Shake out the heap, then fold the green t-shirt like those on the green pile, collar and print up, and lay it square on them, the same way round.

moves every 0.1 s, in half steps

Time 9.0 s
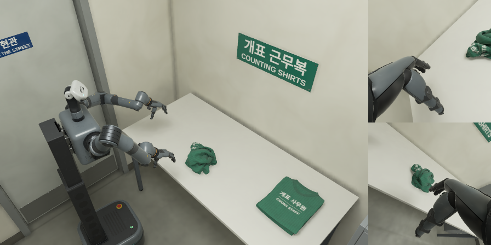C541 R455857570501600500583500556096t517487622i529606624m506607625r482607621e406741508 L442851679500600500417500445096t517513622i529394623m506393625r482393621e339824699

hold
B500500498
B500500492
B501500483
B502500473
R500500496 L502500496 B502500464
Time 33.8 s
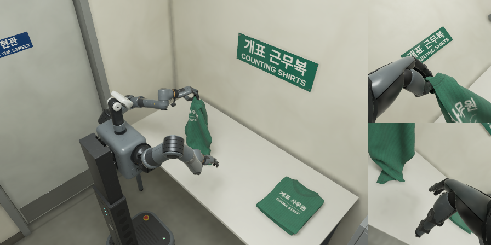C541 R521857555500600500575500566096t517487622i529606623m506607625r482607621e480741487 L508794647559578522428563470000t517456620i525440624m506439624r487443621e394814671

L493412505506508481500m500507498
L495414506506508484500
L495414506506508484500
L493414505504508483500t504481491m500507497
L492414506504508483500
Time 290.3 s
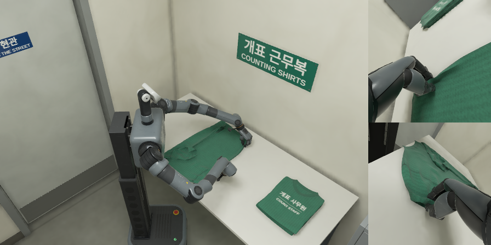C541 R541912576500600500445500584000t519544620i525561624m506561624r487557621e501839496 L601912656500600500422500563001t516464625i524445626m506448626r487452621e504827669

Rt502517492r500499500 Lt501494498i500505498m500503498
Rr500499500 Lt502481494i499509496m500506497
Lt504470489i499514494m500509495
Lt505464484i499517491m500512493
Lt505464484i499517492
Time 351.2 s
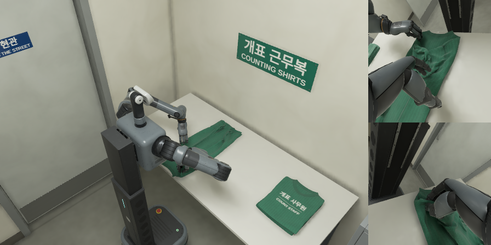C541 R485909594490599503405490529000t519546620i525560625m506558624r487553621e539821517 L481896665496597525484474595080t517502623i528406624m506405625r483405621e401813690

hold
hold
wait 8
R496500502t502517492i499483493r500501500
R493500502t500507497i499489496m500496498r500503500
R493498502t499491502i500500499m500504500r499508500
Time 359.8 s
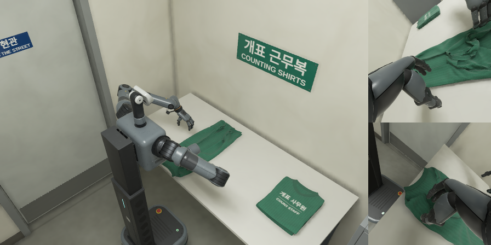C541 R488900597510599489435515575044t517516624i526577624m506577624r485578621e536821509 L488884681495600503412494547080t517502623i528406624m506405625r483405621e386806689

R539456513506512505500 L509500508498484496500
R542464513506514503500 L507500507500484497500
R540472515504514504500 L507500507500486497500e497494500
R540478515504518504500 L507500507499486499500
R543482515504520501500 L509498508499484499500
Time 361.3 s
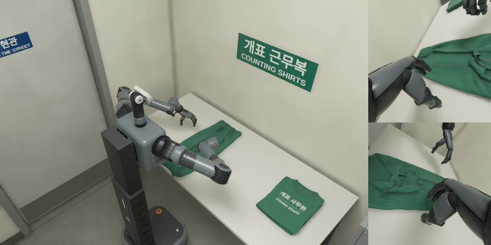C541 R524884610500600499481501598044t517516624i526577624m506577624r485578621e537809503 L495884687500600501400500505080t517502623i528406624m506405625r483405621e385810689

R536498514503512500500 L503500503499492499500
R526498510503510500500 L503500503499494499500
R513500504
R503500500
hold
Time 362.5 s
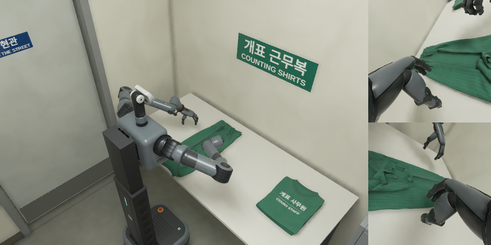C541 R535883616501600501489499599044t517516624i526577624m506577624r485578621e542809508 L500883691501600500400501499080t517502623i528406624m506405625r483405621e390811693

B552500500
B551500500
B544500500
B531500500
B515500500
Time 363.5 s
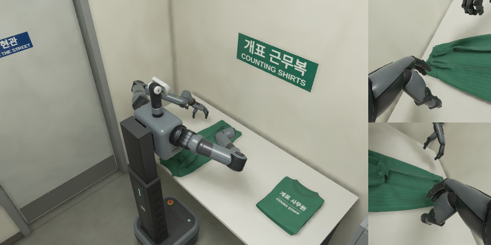C541 R555884633500600501489499599044t517516624i526577624m506577624r485578621e560809524 L519884708501600500400501499080t517502623i528406624m506405625r483405621e408811709

R509502514500504500500 L508502500500498500500t500499500i500501500m500501500r500501500
R514500526500508500500 L515500498500496500500t500497500i500503500m500503500r500502500
R521500543500512500500 L525500499500492500500t500496501m500501500r500503500
R530502559497518500500r500499500 L536502502499490501500t500491501i500506501m500502500r500505500
R541506571497522500500 L544506505500488503500t500496500i500504500m500504500r500503500
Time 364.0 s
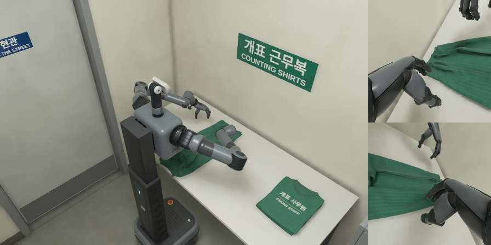C541 R558884640500600500496500600044t517516624i526577624m506577624r485578621e562815531 L523884708500600500400500494075t517498624i528408624m506407625r483408621e413814709

R544508577499524501500t500502500 L548508506500486503500t500496500i500504500m500502500r500505500
R544508577500526500500t500501500i500499500m500499500 L550508507501484501500t500488500i499508500m500505500r500505500
R542510573499526499500i500500501m500500501r500499500 L550510510500484500500t500499500i500504500m500504500r500504500
R542514570499526499500i500499500m500499500 L549514511500486500500t500499499i500504500m500505500r500504500
R543516568499526499500t500501500r500499500 L549514514501486501500t500500499i500504500m500505500r500505500
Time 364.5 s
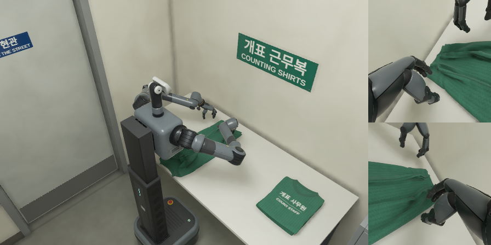C541 R571887662499600498521502598043t517517624i526577625m506577625r485576621e563825550 L538887711498600499402498480059t517490624i527417625m506413625r484415621e426821708

R542518567499526499500m500499500 L549518517501484501500m500505500
R540520563499526499500r500499500 L549518520500484500500t500496500i500505500m500505500r500505500
R541520559499526499500t500505499i500497500m500499500 L548520521500486500500t500496500i500504500m500505500r500505500
R541522556499524499500t500501500i500499500e484510572 L548522524501486501500t500496500i500504500m500505500r500505500
R540530554500518497500e481506572 L548528527501490501500t500496500m500505500
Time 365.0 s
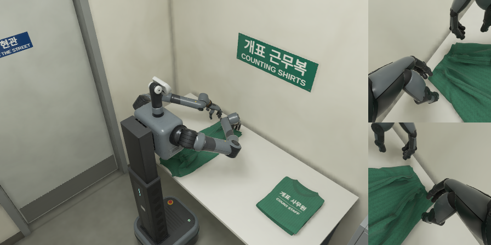C541 R582892679497600496544505590038t517520623i526574625m506576625r485575621e560830570 L551892716497600498406496466047t517485623i526424625m506421625r485423621e441826704

R540536552501510499500t500498500 L547534529500494500500t500496500m500504500
R535544545501504499500 L541542529t500495500i500504500m500502500
R530546535 L537546528t500499500i500501500m500501500
R521540524 L528538523i500499500
R515528516 L519526515t500501500i500498500
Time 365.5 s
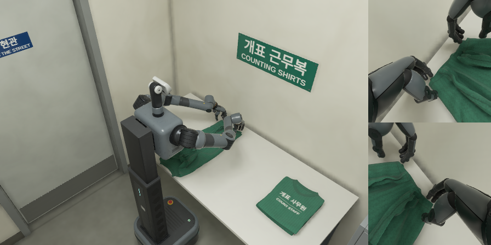C541 R591903690497600496548504588040t517518623i526575625m506575625r485575621e553832587 L562903723496600498407496464040t517482624i526426625m506425625r485424621e456829696

R507514507 L509514508
R501504501
hold
hold
R500508500500502500500 L501510499
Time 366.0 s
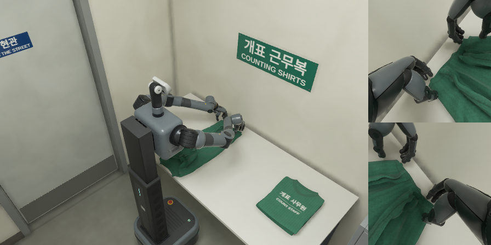C541 R592904691498600497548504588040t517518623i526575625m506575625r485575621e551832589 L563904724497600498407496464041t517482624i526425625m506425625r485424621e459829694

R503514500 L504520496503500500500
R503518500 L507524493
R503516500 L505522494
R501510501 L501514496
R500504500
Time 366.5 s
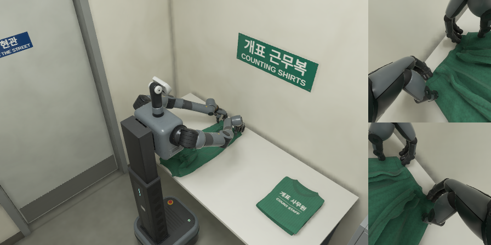C541 R593908691498600497549504587040t517518623i526575625m506575625r485575621e549833592 L564910723496600499407496464041t517482624i526425625m506425625r485424621e461832691

hold
hold
hold
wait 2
R500502500 L500502500
R500504500 L500504500
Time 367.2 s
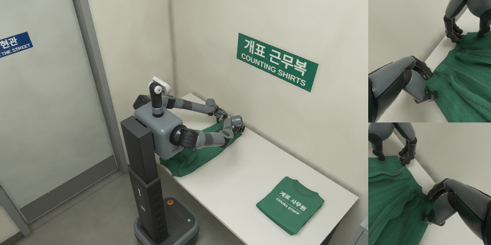C541 R593908691498600497549504587040t517518623i526575625m506575625r485575621e549833592 L564910723497600499407497464041t517482623i526425625m506425625r485424621e461832691

R500504500 L500504500
R500504500 L500506500
R499506499 L500506500
R499506499 L499506499
R500506500 L499504499
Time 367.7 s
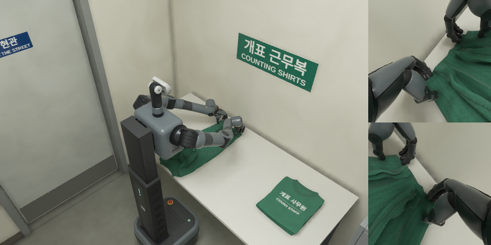C541 R593910691498600497549504587040t517518623i526575625m506575625r485575621e548834592 L564911723497600499407497464041t517482623i526425625m506425625r485424621e462832690

L500504500
R500504500 L500504500t499499500
R499506499 L500504500
hold
Rt500503500i500498500m500498500r500497500 L500506500t500497500i500503500m500503500r500504500
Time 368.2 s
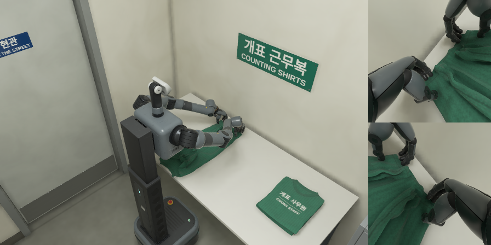C541 R593910691498600497549503587040t517518623i526575624m506575624r485575621e548834592 L564912723497600499407497464040t516481623i526425625m506425625r485424621e462832690

R500506500t500504500m500499500r501494500 Lt501496500m500501500r501507500
Rt501512498i500494499m500497499 Lt501489498i500506499m500503499
Rt501518496i499490498m500495499r500496500 Lt501484497i499509499m500505499r500505500
R500506497t501515497r500497500 L499506501t501489498i499507499m500504499
R500506497t500507499i500495500m500497500r500497500 Lt500497500i500503500m500503500r500503500
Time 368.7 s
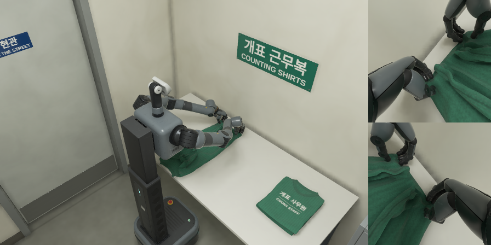C541 R593910691498600497549503587017t518534621i525566623m506569623r485569621e548834593 L564912723497600499407497464018t518467621i525434624m506431624r486432621e462833689

Rt500499501i500499501m500498501r500496500 Li500501500m500502500r500504500
Rt500496502i500501501 L499506501t500504501
R500506500t500495502r500496500 Li500500501m500501501r500503500
Rm500499501 Lt500503501
Rt499497501 Lt500503501i500499501
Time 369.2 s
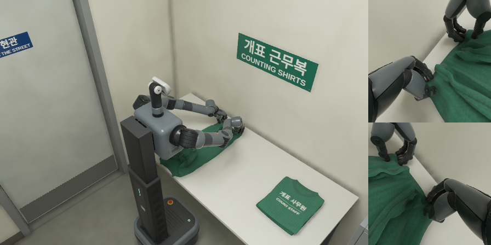C541 R593910691498600497549503587018t518531623i525565624m506567624r486563621e548834593 L564912723497600499407497464020t517470622i525435624m506433624r486436621e462832689

Rt499497501i500502501m500500501r500501500 L499508501i500498500r500499500
Rt499495501i500503501m500502501r500504500 Lt499504501i500497500m500499500r500496500
Rt500494501i500504501m500503501r499506500 Lt499504500i500496500m500498500r499494500
L499506501t499504501
Rt500495500i500504500m500503500r500503500 Lt500504500i500496501
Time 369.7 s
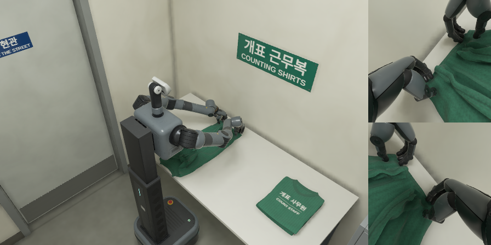C541 R593910691498600497549503587023t517527624i525567624m506567624r486567621e548834593 L564912723497600499407497464024t517473623i525433624m506432624r486432621e462833689

Rt500496500m500504501 Li500496501m500498500
Rt500496500i500504500 L500508500t500503500m500498501
R501508499t500501500i500500501m500500501r500498500 Lt500498501i500500501m500501501r500503500
Rt500505499i500499500m500501500r500495500 Lt500496499m500500501r500505500
Rt501512498i500495499m500498500 Lt501487497i500505499m500503499r500505500
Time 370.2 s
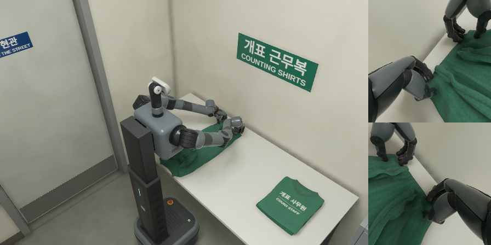C541 R593910691498600498549503587025t517527623i525568624m506568624r486566621e548834593 L564912723497600500407497464025t517473623i525433625m506432625r486434621e462833689

Rt501519495i499491498m500496499 L499508501t502481494i499510497m500506498r500505500
Rt502520494i499490497m500495499 L499506501t502483495i499510497
Rt502519493i499489497m500494499r500498500 Lt502483494i499510497m500505498
Rt502515494i499490497m500494499r500497500 L500504500t501487496i499508498m500505499r500502500
Rt501513495i499490497m500495499r500497500 L500506500t501487495i499509497m500505499
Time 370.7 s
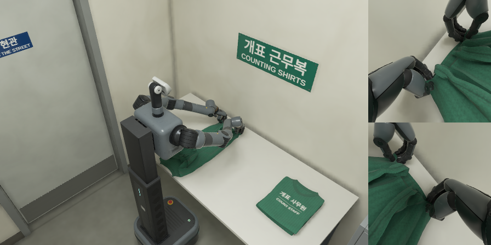C541 R593911691498600497549503587001t518544619i525561623m506562623r486562621e548834593 L564912723497600499407497464001t518457619i525441623m506438623r486439621e462833689

R500506497i499489497m500495499r500497500 Lt501486494i499510497m500505499r500503500
Rr500497500 Lt501487495m500505499r500503500
Rt501510496i499490497r500497500 Lt501490496i499509497
R501508499t501508497i499492497m500496499 Lt501492497i499508498r500502499
Rt501510496i499491497r500498500 Lt501490496i499509497
Rt502513495i499489497m500495499 Lt501487495i499511497m500505499
Rt502515493i499488496m500494498 Lt502484493i499512496m500506498r500501500
Rt502517492i499487495r500499500 L499506501t502483493i499513496m500507498
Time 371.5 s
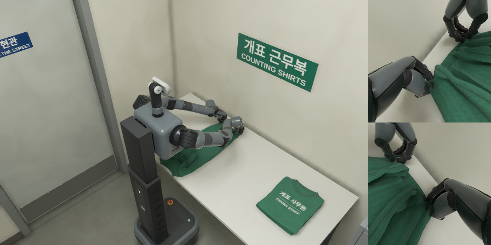C541 R593910691498600498548503587000t518544620i525560624m506560623r486558621e548834593 L564912723497600499407497464000t518457620i525441624m506440623r487443621e463833689

Rt502518492i499486495m500493498r500498500 Lt502482492i499514495r500502500
Lt502481492m500507498
Lt502481491i499515494m500507497r500502500
R501508499t503519491i499485494m500493497r500499500
Rr500499500 Lt502480491i499516494m500508497
Rm500492497 Lr500501500
hold
Lm500508497r500501500
Rr500499500 Lt502479490i499517493r500501500
hold
Lr500501500
R501506499
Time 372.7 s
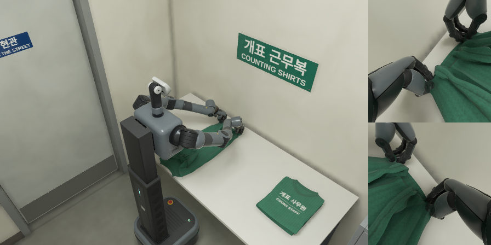C541 R593910691498600498548503587000t517544620i525559624m506559624r487555621e548834593 L564912723497600499407497464000t518457621i525441624m506442624r487447621e462833689

R498500496 L497500500
R497490495 L494488497
R493472493i499485494 L491474495m500508496
R490456491 L487458491
R484446485 L484448485499500499500
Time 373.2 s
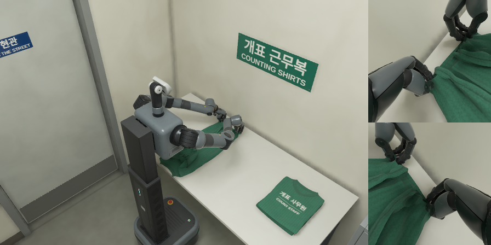C541 R591905690498600497549503587000t517544620i525559624m506558624r487555621e552834587 L562907722497600499407497464000t517456621i525442624m506443624r487447621e457832694

R479444481501500499500 L479442481
R478444480 L475444480500500497500
R476446479501500499500 L473446479
R475446477503500500500 L475446477500500497500
R475446477504500498500e520486456 L473446476500500497500e457482524
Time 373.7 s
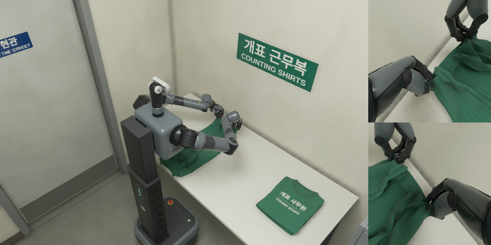C541 R585891684500600499549501587000t517544620i525559624m506558624r487555621e558832574 L556892717499600500407499464000t517456621i525442624m506443624r487447621e444829701

R475446475504500498500 L473446476501500496500e459480522
R475446475504500498500 L472446477501500496500
R473448476504500498500 L470448476501500496500
R473448476504500498500 L470450476501500496500
R472448475504498498500 L472448475501500496500
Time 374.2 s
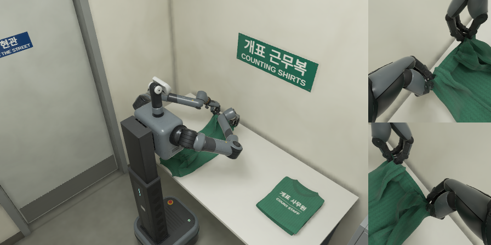C541 R578876678502600504549496587000t517544620i525559624m506558624r487555621e562829564 L548878710504600502407504463000t517456621i525442624m506443624r487447621e433824706

R472448475505498497500 L472448475503500494500
R472450475505500497500 L469450475503500494500
R470450473505500497500 L467452473503502494500
R469450472505500497500 L467450473501502493500
R469452472507498495500 L469452472501502493500
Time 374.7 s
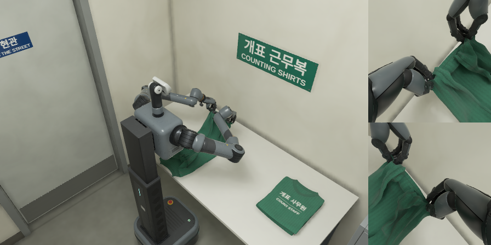C541 R569863671506599509548489587000t517544620i525559624m506558624r487555621e563826554 L540864704510599504407511464000t517456621i525442624m506443624r487447621e422821708

R472456475507498495500e505482470 L472456475503502494500
R475464477505498497500 L473464476503502494500
R482472484504498498500 L481472483503502494500e476482503
R487482488 L485484489
R494490495 L494492495
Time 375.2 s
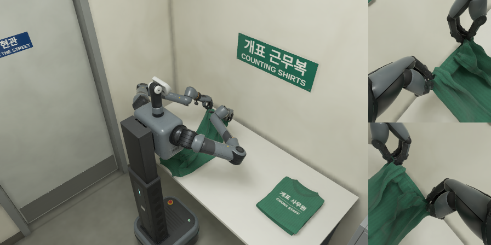C541 R564854666508599514546483587000t517544620i525559624m506558624r487555621e564823548 L534855698516599506408517466000t517456621i525442624m506443624r487447621e415817709

R499498499500500500500 L499498499
hold
hold
hold
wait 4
B499500500
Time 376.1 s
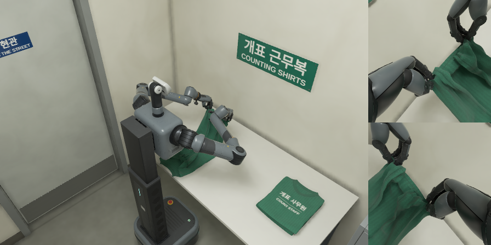C541 R563854665508599514546483587000t517544620i525559624m506558624r487555621e564823548 L534855698516599506408517466000t517456621i525442624m506443624r487447621e415816709

B492500500
B480500500
B468500500
B457500500
B448500500
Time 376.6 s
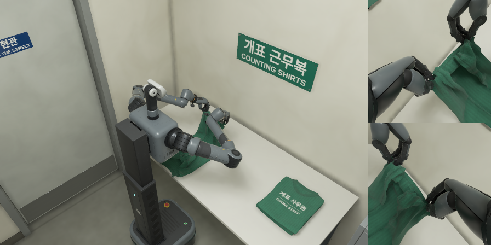C541 R554854657508599514546484587000t517544620i525559624m506558624r487555621e554823539 L525855690515599506407516466000t517456621i525442624m506443624r487447621e405816700

B441500500
B437500500
B435500499
B436500499
B439500500
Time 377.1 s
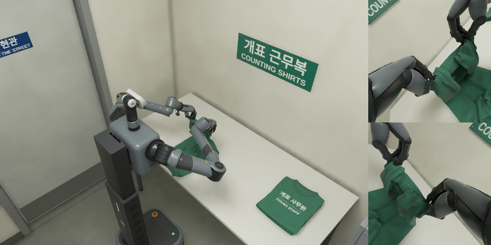C541 R529854634508599514546483587000t517544620i525559624m506558624r487555621e530823517 L499855668516599506407517466000t517456621i525442624m506443624r487447621e381816678

L500500500 B444500500
B452500500
B463500500
B474500500
Rt504519491 B486500500
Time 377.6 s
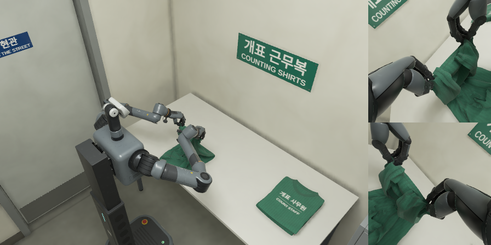C541 R512853619509599515546483587000t517544620i525559624m506558624r487555621e512823502 L482854652516599506408517466000t517456621i525442624m506443624r487447621e363816663

hold
Ri499485494
hold
Rm500492497r500499500
hold
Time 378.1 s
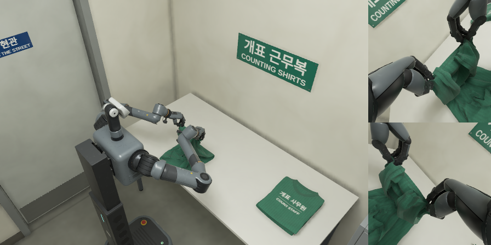C541 R511854619508599514546484587000t517544620i525559624m506558624r487554621e511823501 L482855652515599506407516466000t517456621i525442624m506443624r487447621e362816662

hold
hold
hold
hold
hold
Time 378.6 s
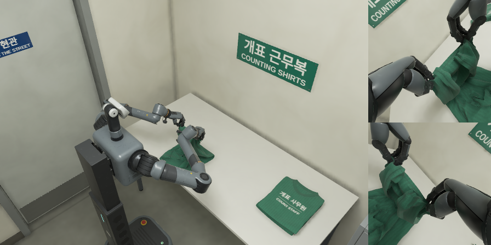C541 R511854619508599514546483587000t517544620i525558624m506558624r487554621e511823501 L481855652516599506407517466000t517456621i525442624m506443624r487447621e362816662

R494504495501500499500 L494504495501500499500
R490510491504500498500 L488510492501500496500
R484520485508500497500 L482520487502500491500
R478526480510500495500 L476526482504500490500
R473534476511500494500 L469534478505500488500
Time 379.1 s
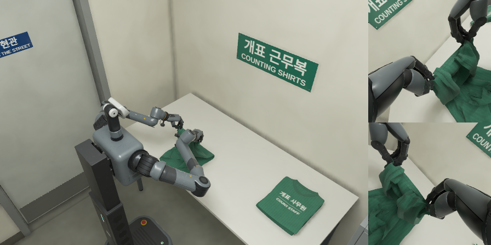C541 R508858616510598519546478586000t517544620i525558624m506558624r487554621e509826496 L478859649521598507408522466000t517456621i525442624m506443624r487447621e357820660

R469538475514500494500 L467538476506500487500
R469542475515500492500 L467540476505500486500
R470544476515500492500 L469542475505502486500
R472544478514500494500 L469544478505502486500
R472544478514500494500 L470546479505500486500
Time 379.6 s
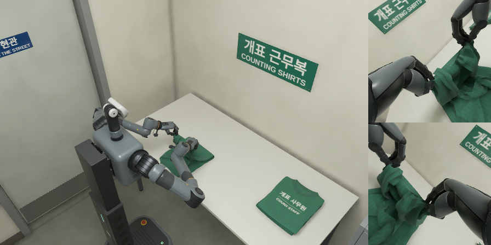C541 R500868610517593532544464583000t516545620i525559624m506558624r487554621e501836486 L470869643533593512412536468000t517456621i525442624m506443624r487447621e345829653

R473546476512500492500e461530465 L470546479505500486500e460536461
R473546476512502492500e460528467 L472546478506500487500
R473546479514502494500e454532467 L473548479506500487500
R473548479514500494500 L473548479505500486500
R476548479512500492500 L475548480505500486500
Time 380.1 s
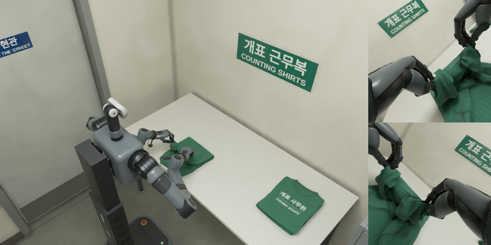C541 R494879605522588542542453578000t516545620i525558624m506558624r487554621e489845477 L464880638544588517417547470000t517456621i525442624m506443624r487447621e334839641

R478548480512500492500 L475548480505500486500
R479548481514500494500 L476550482505500486500
R479548481514500494500 L479550481505502486500e471544412
R482546484514500494500 L482546484505502486500e480538415
R485542487511500494500 L484542488505500488500e486526434
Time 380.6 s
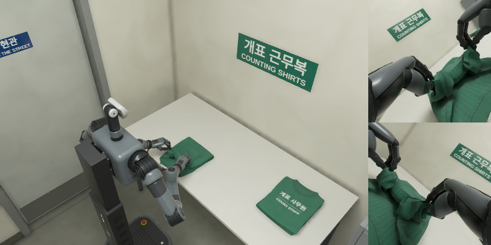C541 R488893600528580553538440570000t516545620i525558624m506558624r487554621e474852470 L458893633557580521425561473000t517456621i525442624m506443624r487447621e326851619

R488532489508500494500i499485494 L487536491504500493500e493510469
R494520495505500497500 L491524495501500496500e497498500
R497510497503498500500 L496512499500500497500e500496508
Le500498506
R500500500
